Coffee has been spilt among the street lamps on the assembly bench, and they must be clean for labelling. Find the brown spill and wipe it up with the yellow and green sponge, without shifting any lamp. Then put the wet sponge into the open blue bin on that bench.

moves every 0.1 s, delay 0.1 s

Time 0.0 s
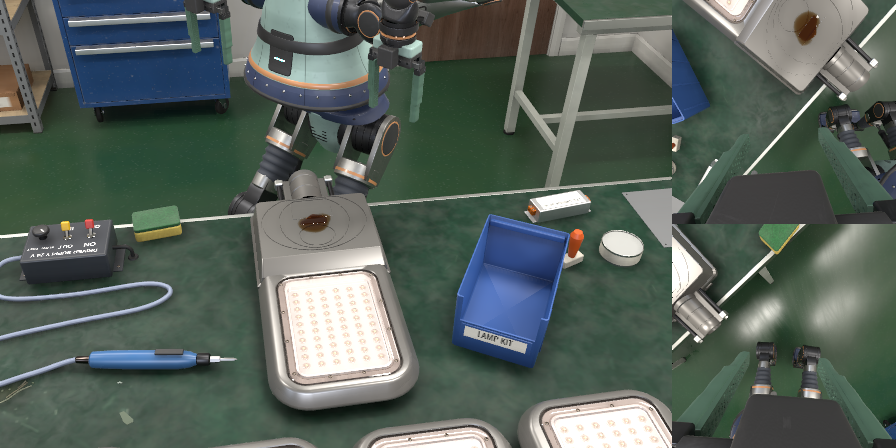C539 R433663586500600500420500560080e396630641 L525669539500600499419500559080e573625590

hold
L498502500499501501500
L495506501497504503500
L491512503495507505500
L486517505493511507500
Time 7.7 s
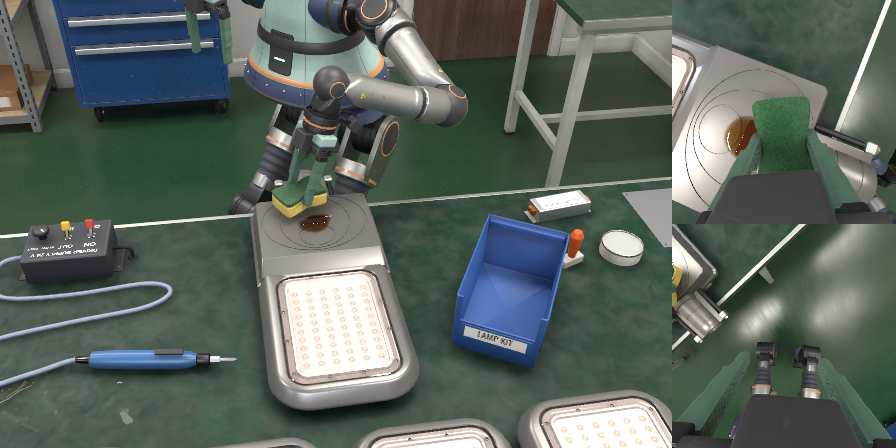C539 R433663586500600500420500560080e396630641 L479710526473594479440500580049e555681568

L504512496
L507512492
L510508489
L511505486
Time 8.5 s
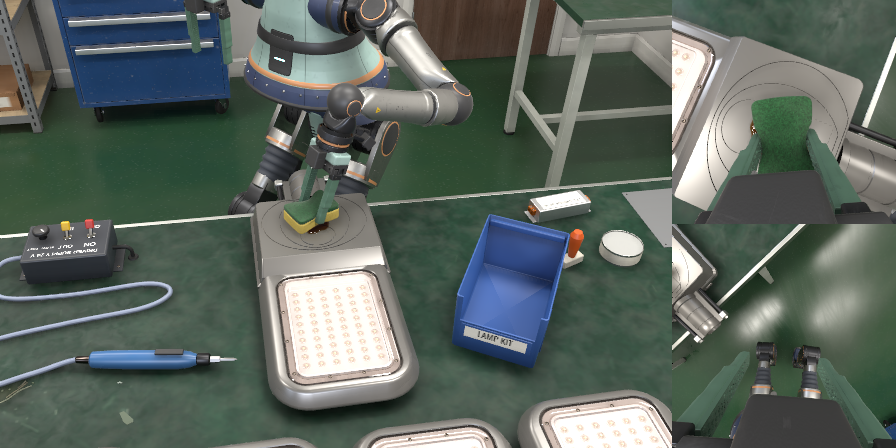C539 R433663586500600500420500560080e396630641 L487715516472594479440500580049e558681569

L513502482
L513502482
L513502482
L513502483
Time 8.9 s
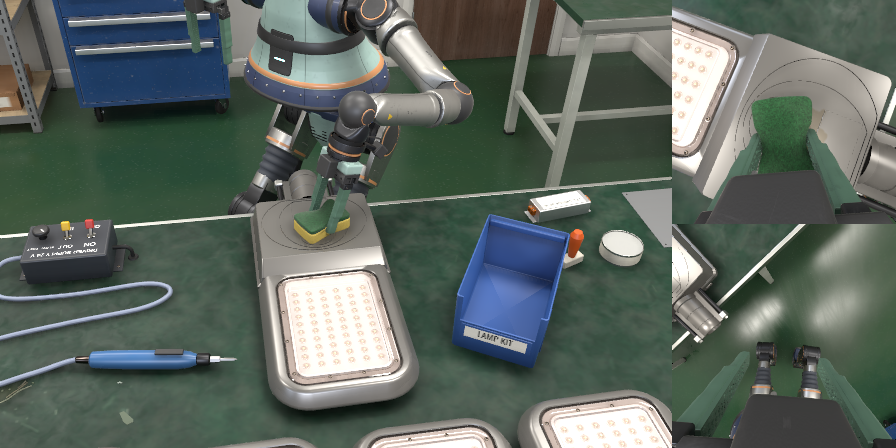C539 R433663586500600500420500560080e396630641 L493715509472594479440500580049e558680569

L512502483
L511501485
L509502487
L506502492
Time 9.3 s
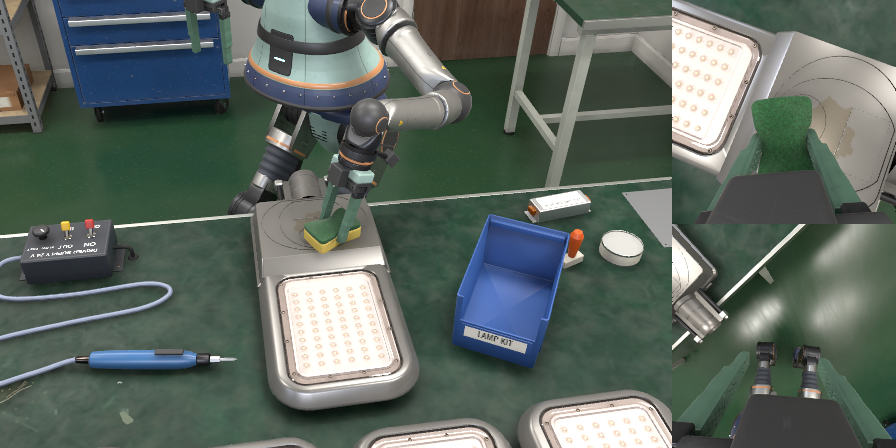C539 R433663586500600500420500560080e396630641 L497715502472594479440500580049e557680568

hold
hold
hold
L503493499500499500500
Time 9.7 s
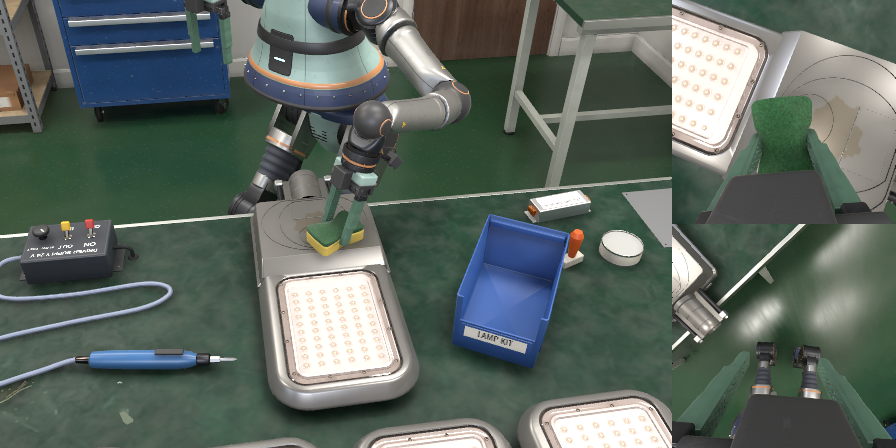C539 R433663586500600500420500560080e396630641 L498715502472594479440500580049e557680568

L508484497500498500500
L521475492499496500500
L535471488498493500500
L543469486497491501500
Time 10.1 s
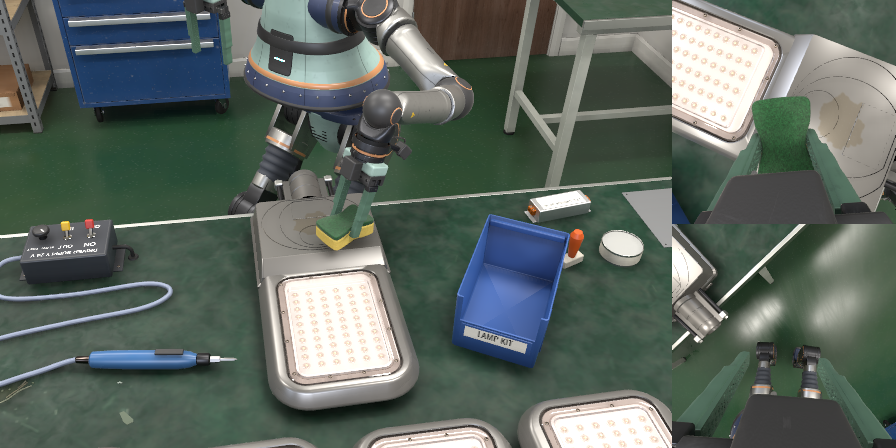C539 R433663586500600500420500560080e396630641 L507705499474593476435501576049e559676568

L545470486497491501500
L547473485497491500500
L548478484497490500500
L550486483496489500500
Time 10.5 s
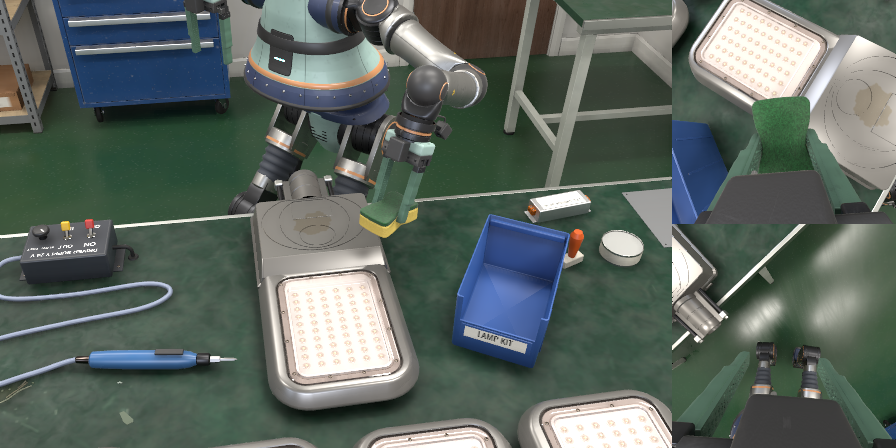C539 R433663586500600500420500560080e396630641 L527694492477592468425504566049e565670571

L552492482496489500500
L553497482496489500500
L553499482496488501500
L553499483496488501500
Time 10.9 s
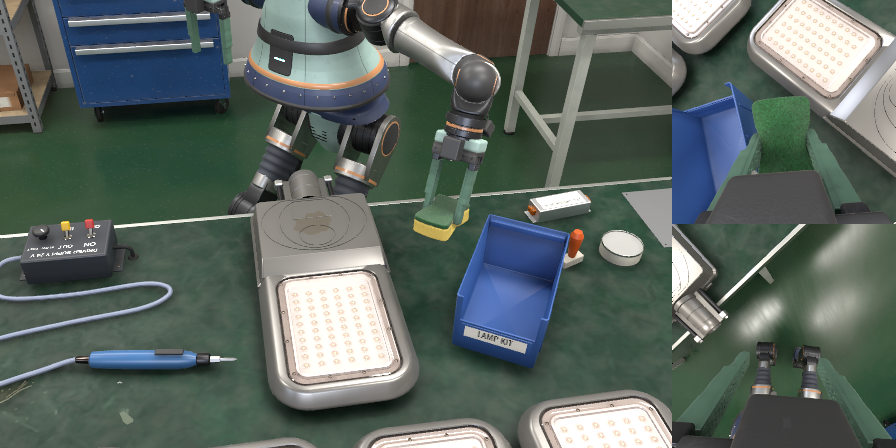C539 R433663586500600500420500560080e396630641 L551691485482590460415506552049e570667574

L553499482496488500500
L552503482496490500500
L549507483496491500500
L538508487498493499500
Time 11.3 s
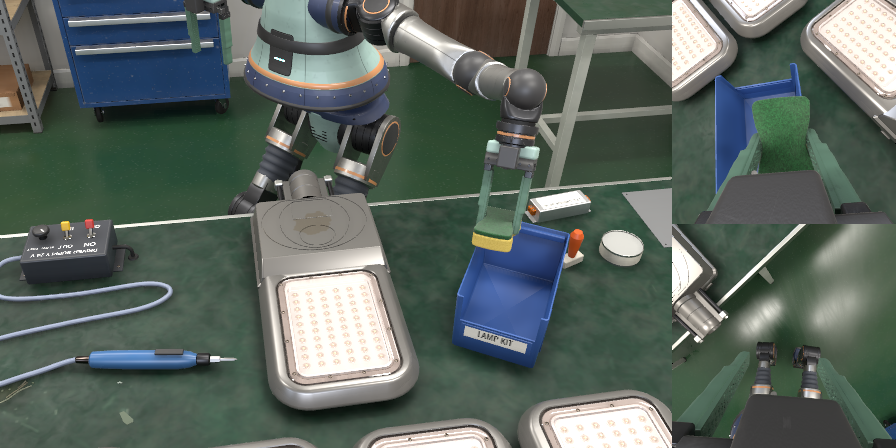C539 R433663586500600500420500560080e396630641 L574693478488587452408508538049e568665572

L523507491499497499500
L511503495499499499500
hold
hold
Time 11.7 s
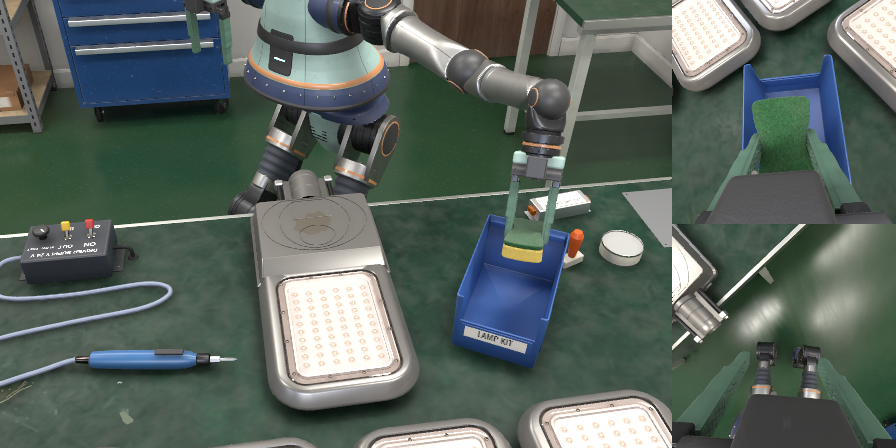C539 R433663586500600500420500560080e396630641 L580695476490587451407508535049e565663570

hold
L500507499
L500517499
L499530499
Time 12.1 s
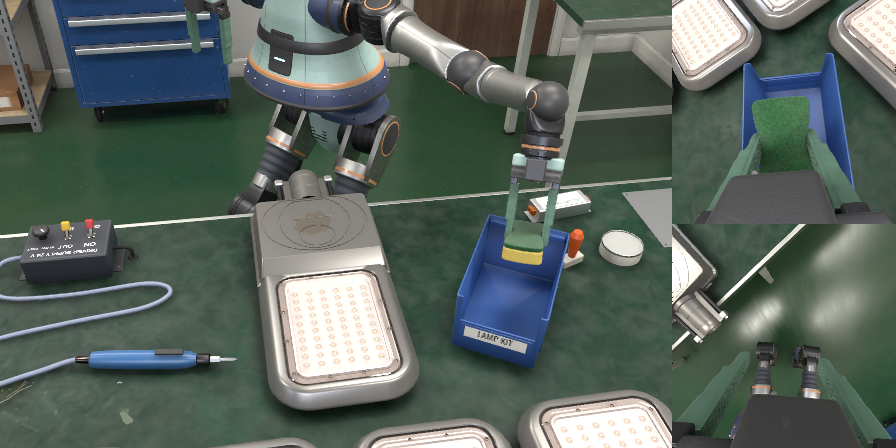C539 R433663586500600500420500560080e396630641 L580698476490587451407509535049e566665571

L499540498
L499547498e505514505
L499547498500500501500e501513502
L500543498
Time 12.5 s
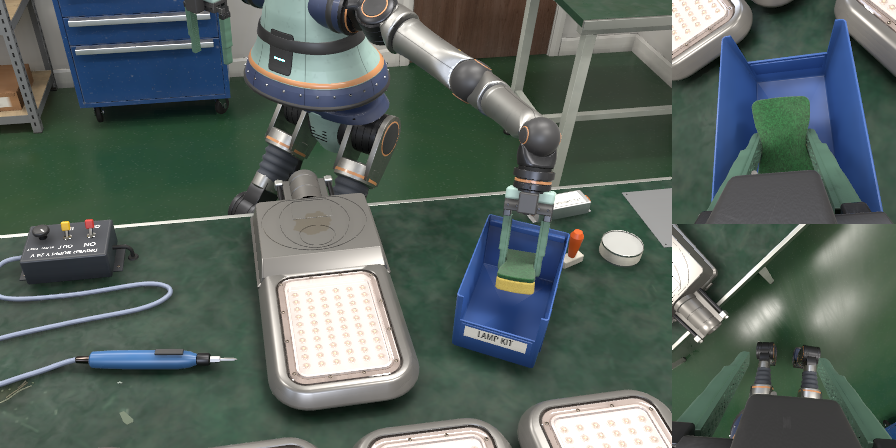C539 R433663586500600500420500560080e396630641 L580717475490587451407509535049e567671573

L499538499
L500527500
L500517500
L500508500
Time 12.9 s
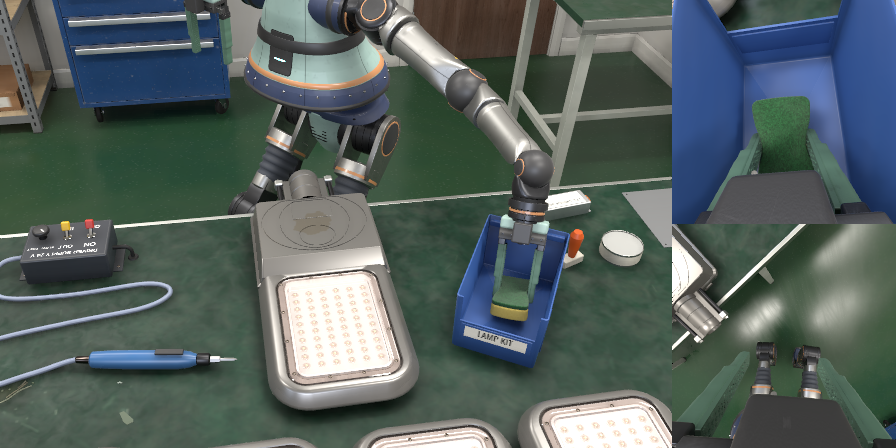C539 R433663586500600500420500560080e397630641 L580729474490587451407509535049e565675572

hold
hold
hold
L500500500500500500525
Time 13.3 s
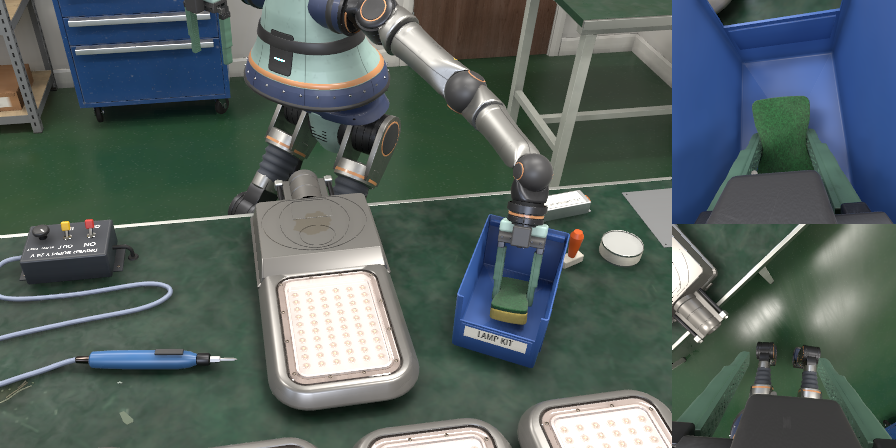C539 R433663586500600500420500560080e397630641 L580730475490587451407509535049e565676572

hold
hold
hold
hold
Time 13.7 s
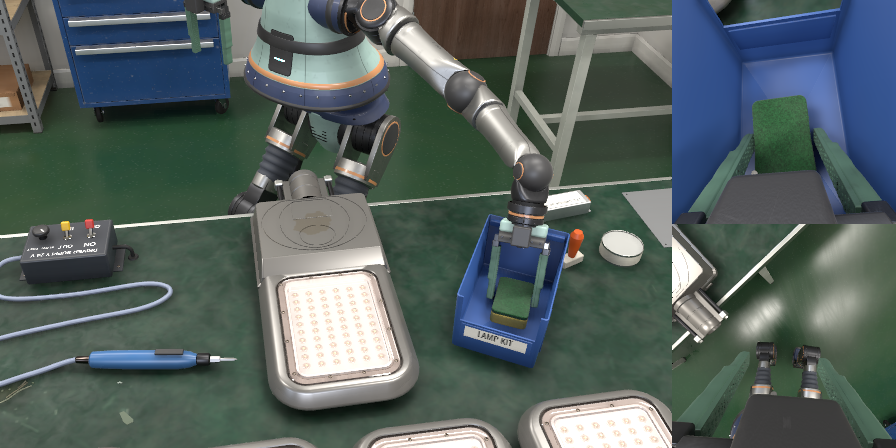C539 R433663586500600500420500560080e397630641 L580730475490587451407509535074e565676572

hold
L500498500
L500491499
L500481499
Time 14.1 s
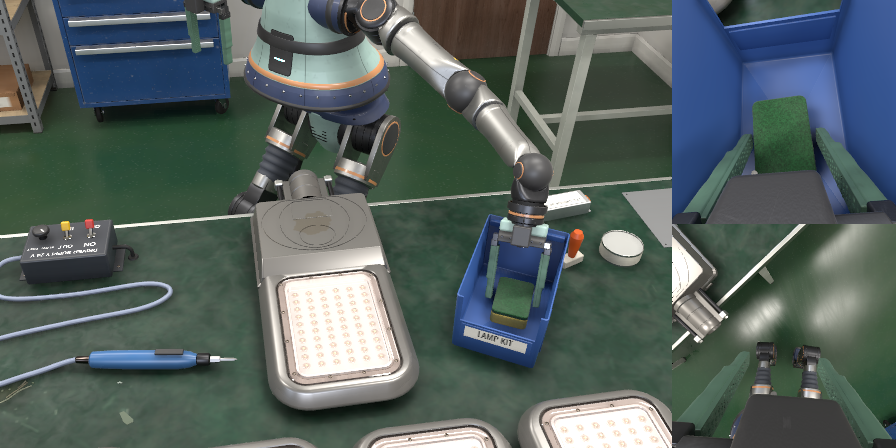C539 R433663586500600500420500560080e397630641 L580728474490587451407509535074e565675572

L500467500
L501455500
L501449500
L500449500
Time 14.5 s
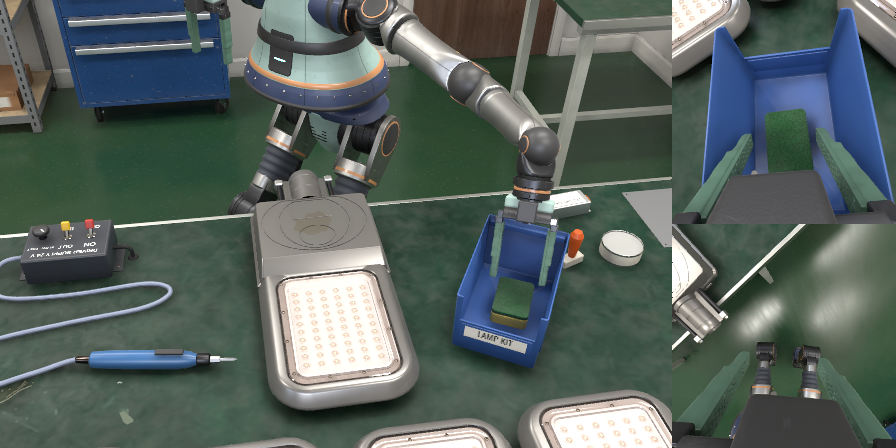C539 R433663586500600500420500560080e397630641 L580711474490587451407509535074e566669571

L500450500
L500452500
L499463500
L499473500
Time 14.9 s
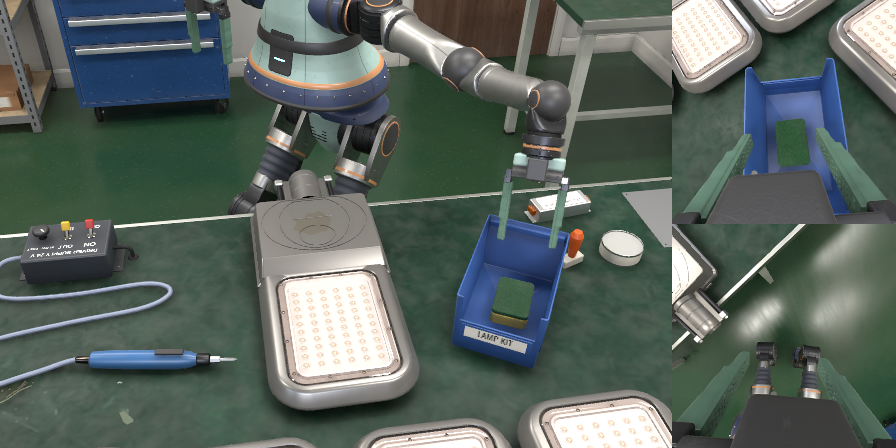C539 R433663586500600500420500560080e397630641 L580691475489587451407508535074e561658568

L500487499
L500496499
hold
hold
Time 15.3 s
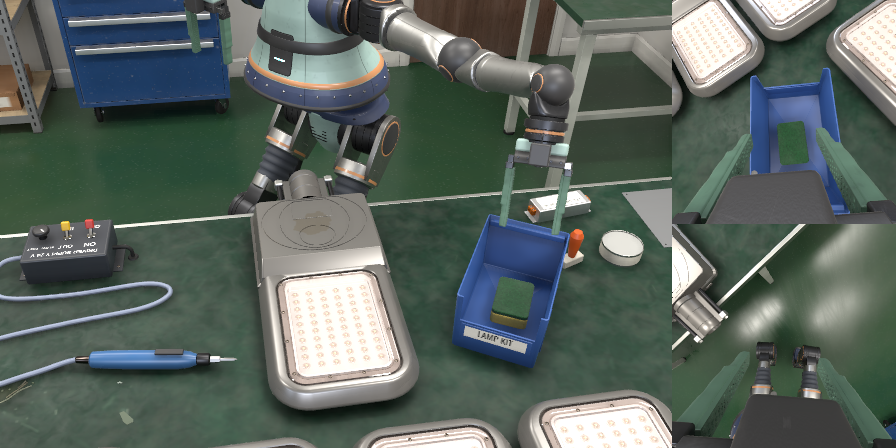C539 R433663586500600500420500560080e397630641 L580688474490587451407508535074e559655567

hold
hold
hold
hold
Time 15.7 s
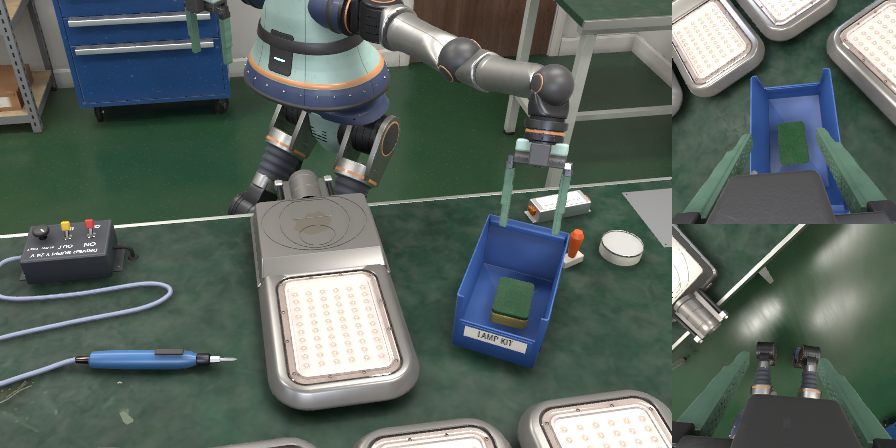C539 R433663586500600500420500560080e397630641 L580688474490587451407508535074e559655567

hold
hold
hold
hold
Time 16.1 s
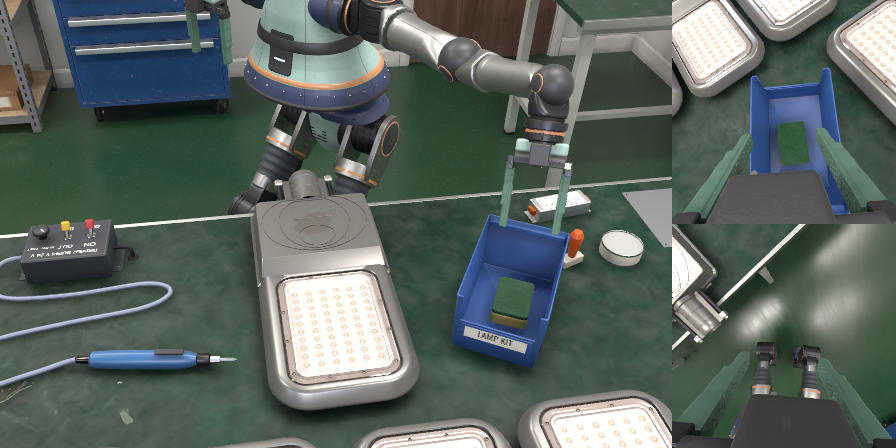C539 R433663586500600500420500560080e396630641 L580688474490587451407508535074e559655567

hold
hold
hold
hold
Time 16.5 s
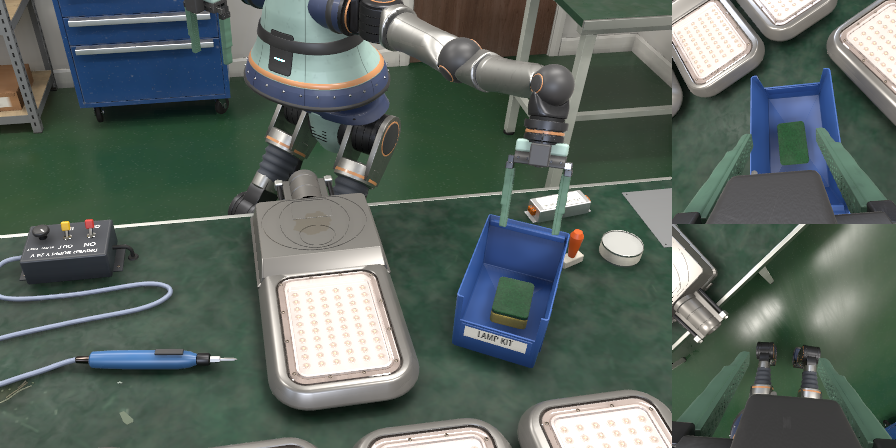C539 R433663586500600500420500560080e396630641 L580688474490587451407508535074e559655567

hold
hold
hold
hold
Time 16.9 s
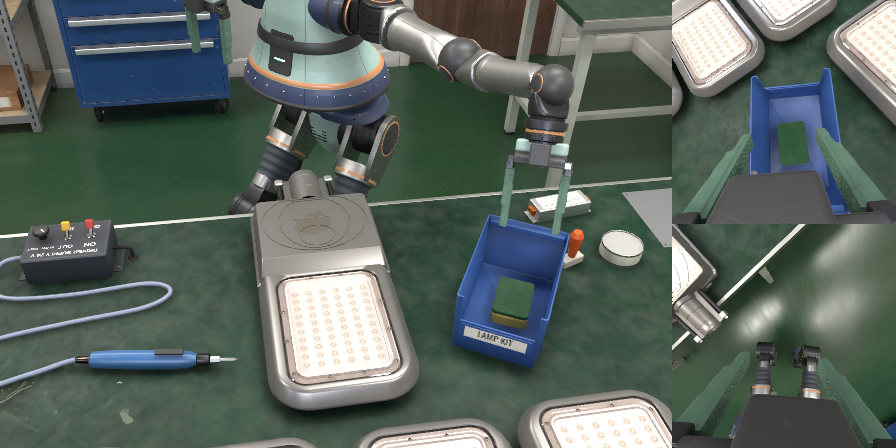C539 R433663586500600500420500560080e396630641 L580688474490587451407508535074e559655567

done
